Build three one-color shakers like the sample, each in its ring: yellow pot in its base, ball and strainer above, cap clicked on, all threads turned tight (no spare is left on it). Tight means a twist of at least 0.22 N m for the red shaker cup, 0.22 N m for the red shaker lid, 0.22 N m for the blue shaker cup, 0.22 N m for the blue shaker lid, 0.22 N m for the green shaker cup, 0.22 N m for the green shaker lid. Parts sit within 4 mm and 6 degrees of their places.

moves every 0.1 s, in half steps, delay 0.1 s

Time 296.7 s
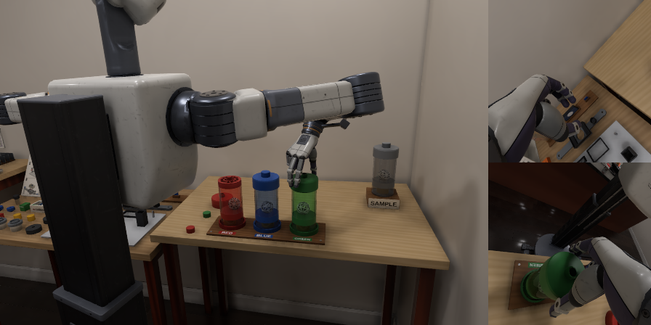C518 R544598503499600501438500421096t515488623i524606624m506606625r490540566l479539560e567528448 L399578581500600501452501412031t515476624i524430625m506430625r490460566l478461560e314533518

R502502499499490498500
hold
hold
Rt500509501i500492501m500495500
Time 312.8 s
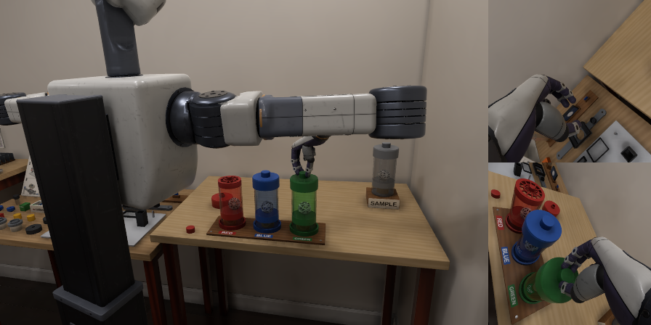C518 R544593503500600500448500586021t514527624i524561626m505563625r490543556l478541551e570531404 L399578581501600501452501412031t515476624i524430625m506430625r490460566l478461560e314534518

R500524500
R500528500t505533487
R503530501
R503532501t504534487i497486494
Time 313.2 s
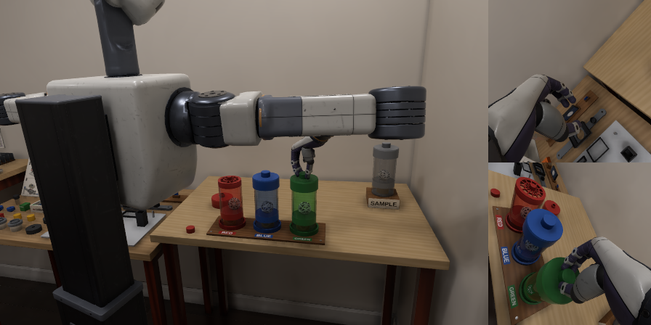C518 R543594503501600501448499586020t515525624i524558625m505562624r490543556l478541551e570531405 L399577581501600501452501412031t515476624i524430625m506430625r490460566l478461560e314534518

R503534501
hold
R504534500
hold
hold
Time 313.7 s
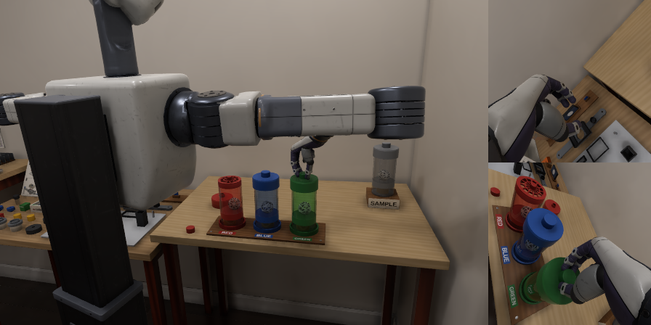C518 R543594503501600501448500586020t515525624i524557625m505561623r490543556l478541551e570532405 L398577581501600501452502412031t515476624i524430625m506430625r490460566l478461560e314534518

R504526500t502518496i498493498m500493498
R504518500t500499500i500499500m500499500
R504508500t500498500i500502500m500502500
R504502500499500503500t500497500i500504500m500504500
R504500499t500492499i500515500m500511500r500499502l500499502
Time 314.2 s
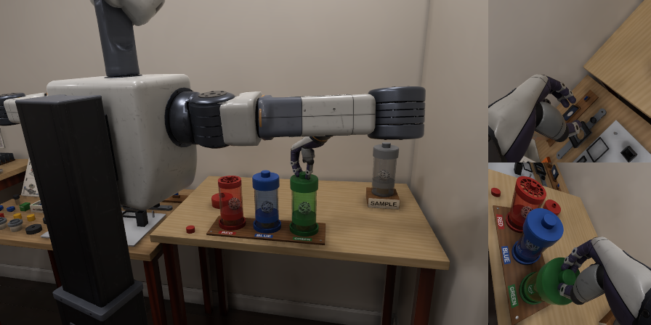C518 R543594503501600500448500586023t515523624i524558625m505562624r490543556l478541551e570532405 L399578581501600501452501412031t515476624i524430625m506430625r490460566l478461560e314534518

Rt500479499i501524500m500523501r501497503l500499504
Rt500469499i500537500m501526503r500498506l500499503
R498498501t501476500i500546494m501530501r500499504l501498503
R499490503t500484499i498533493m501524500l501498503
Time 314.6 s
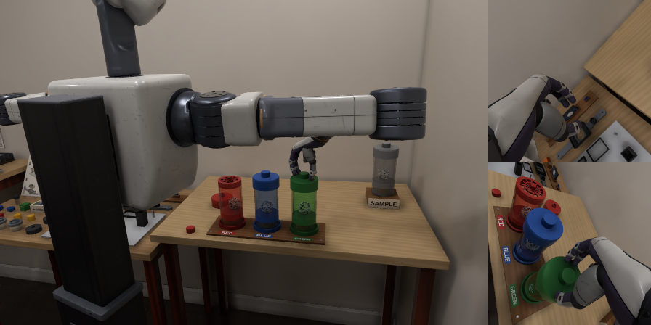C518 R544594503500600500448500586067t515503624i525584626m505584625r490540560l478540555e570532404 L399577581500600501452501412031t515476624i524430625m506430625r490460566l478461560e314534518

R497478503t500495499i499508498m501518498r500500502l501499503
R484462514i500493503m500505499r500500502
R467452527i500491504m500499500r500500502l500500502
R443454549i500495502r500500502e507474559
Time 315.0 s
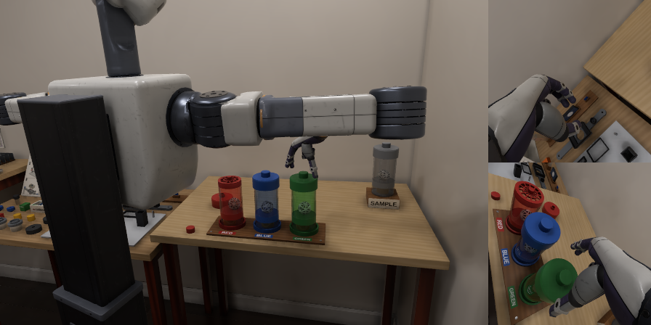C518 R542590504500600500448500586096t515488623i524611622m506609625r490540563l479539558e570531405 L399578581500600501452501412031t515476624i524430625m506430625r490460566l478461560e314534518

R424460566r500500502e506466585
R413468577
R408472581
R406478579
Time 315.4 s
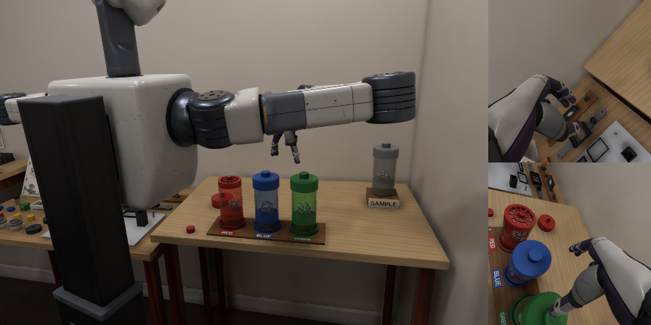C518 R529581516500600500448500586096t515488623i524606624m506607625r490540565l478538559e571525420 L399578581500600501452501412031t515476624i524430625m506430625r490460566l478461560e314534518

R406484579
R406494579e470476615
R406502579e461478614
R412520575e456492608
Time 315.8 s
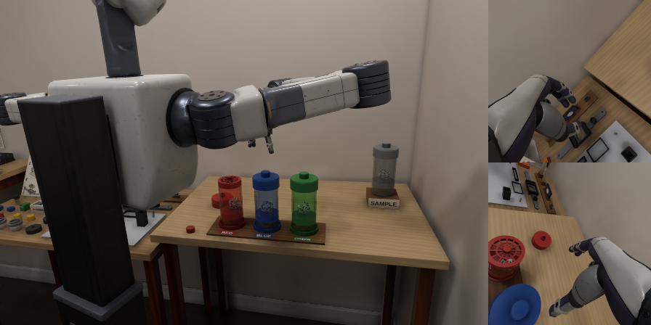C518 R509578533500600499448501586096t515488623i524606624m506607625r490540566l478539559e567520444 L399577581500600501452501412031t515476624i524430625m506430625r490460566l478461560e315534518

R419540568e457508597
R430568560e457524586
R439588554
R442598551
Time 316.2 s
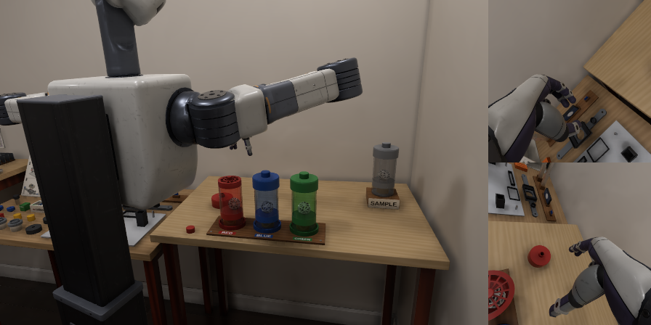C518 R493585547500600499448501586096t515488623i524606624m506607625r490540566l478539559e558521465 L399578581500600501452501412031t515476624i524430625m506430625r490460566l478461560e314534518

R443598549
R441602549e446558567
R445600548e441560560
R452596543e445562548
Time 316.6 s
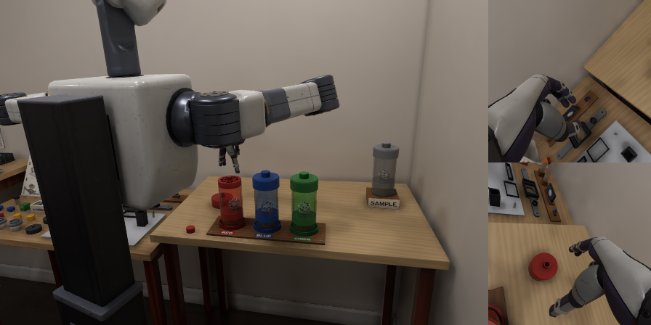C518 R481605557500600499448501586096t515488623i524606624m506607625r490540566l478539559e548532480 L399578581500600501452501412031t515476624i524430625m506430625r490460566l478461560e314534518

R462586535e450558538
R476564522
R489540510
R499518503
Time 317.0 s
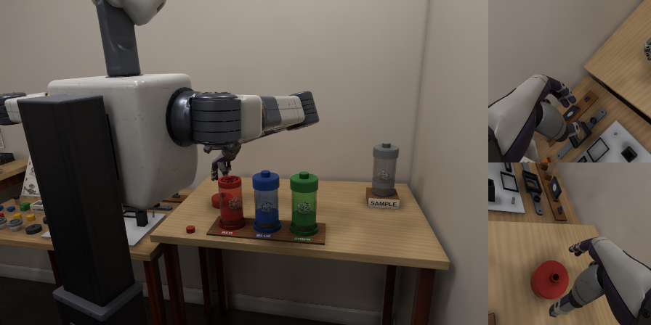C518 R472622564500600499448501586096t515488623i524606624m506607625r490540566l478539559e537543488 L399578582500600501452501412031t515476624i524430625m506430625r490460566l478461560e314534518

R500506500
hold
hold
hold
hold
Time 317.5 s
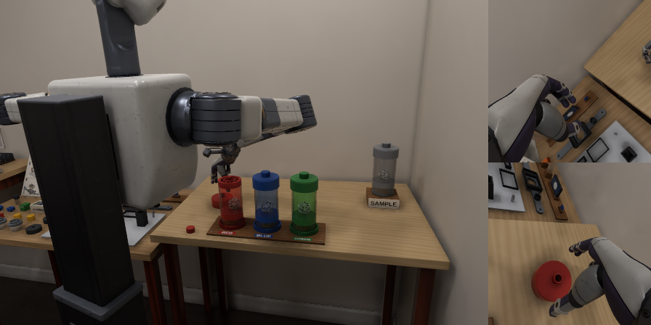C518 R472624565500600500448500586096t515488623i524606624m506607625r490540566l478539559e536545488 L399578581500600501452501412031t515476624i524430625m506430625r490460566l478461560e314534518

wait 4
R500514500
R500530500
R500550500
R501560502
R500556500
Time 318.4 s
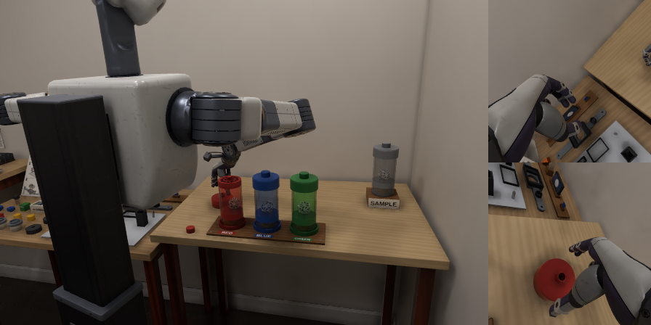C518 R472630565500600500448500586096t515488623i524606624m506607625r490540566l478539559e535548488 L399578581500600501452501412031t515476624i524430625m506430625r490460566l478461560e314534518

R500538500
R500518500
hold
hold
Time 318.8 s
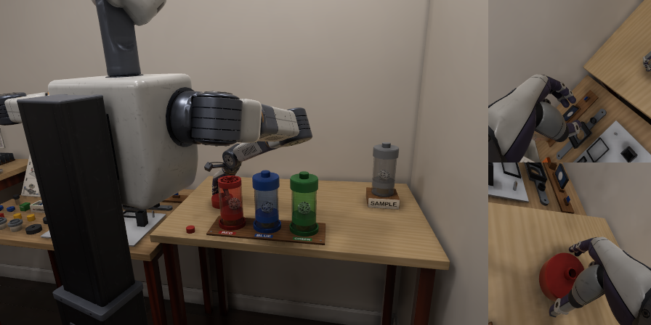C518 R472638565500600500448500586096t515488623i524606624m506607625r490540566l478539559e533554488 L399578581500600501452501412031t515476624i524430625m506430625r490460566l478461560e314534518

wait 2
Rt500504501i500497501m500497500
Rt500510501i500492501m500495500
Rt500509501m500495500
Rt500507500i500495500m500495500
Rt500506500i500495500m500495500
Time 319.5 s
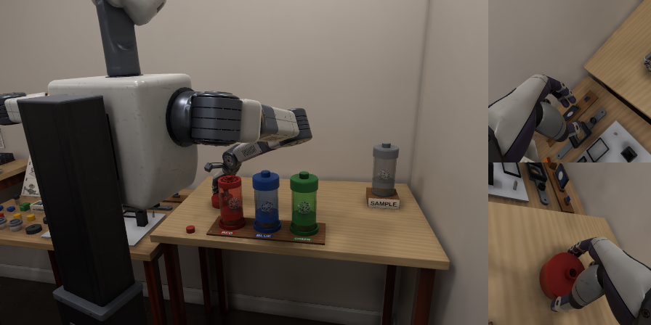C518 R472638565500600500448500586089t515496624i523598625m506602625r490540566l478539559e533554488 L399578581500600501452501412031t515476624i524430625m506430625r490460566l478461560e314534518

Rt500501500i500499500m500495500
Rm500495500
Rt500511501i500495501m500497500
Rt500526500i499488501m500492500r500501498l501501498
